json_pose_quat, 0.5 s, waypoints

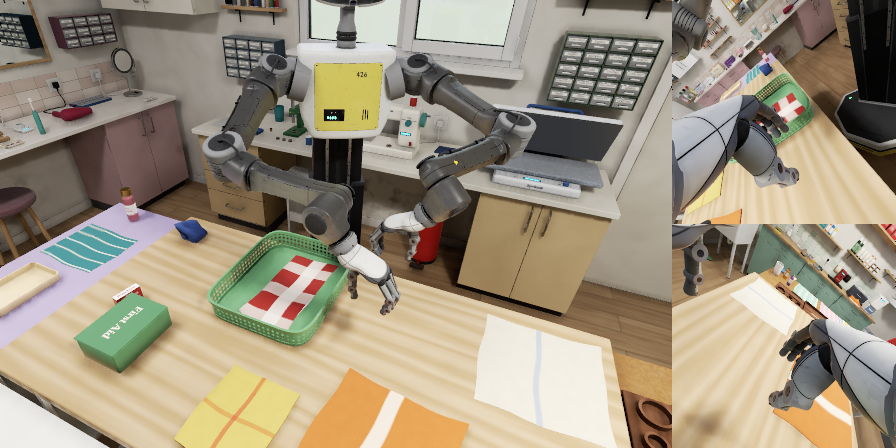R 747 -33 1028, 1 2 -100, 52 85 2, 61, tips 12 12 134, 25 89 136, 7 90 135, -11 90 131. L 582 66 1028, -1 -2 -100, 52 85 -2, 61, tips 12 -12 134, 25 -89 135, 7 -89 136, -11 -90 131. Base. Camera 1379 -208 1658, -83 12 -55, 13 99 2
{"right": {"position": [0.747, -0.033, 1.028], "rotation": [0.002, 0.270, 0.963, 0.011], "gripper": 0.061, "thumb": [0.012, 0.012, 0.134], "index": [0.025, 0.089, 0.136], "middle": [0.007, 0.090, 0.135], "ring": [-0.011, 0.090, 0.131]}, "left": {"position": [0.582, 0.066, 1.028], "rotation": [0.002, -0.271, -0.962, 0.010], "gripper": 0.061, "thumb": [0.012, -0.012, 0.134], "index": [0.025, -0.089, 0.135], "middle": [0.007, -0.089, 0.136], "ring": [-0.011, -0.090, 0.131]}, "base": [0.000, 0.000, 0.000]}

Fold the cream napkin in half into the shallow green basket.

{"right": {"position": [0.748, -0.032, 1.027], "index": [0.025, 0.090, 0.136]}, "left": {"position": [0.583, 0.068, 1.027]}, "base": [0.035, 0.067, -0.002]}
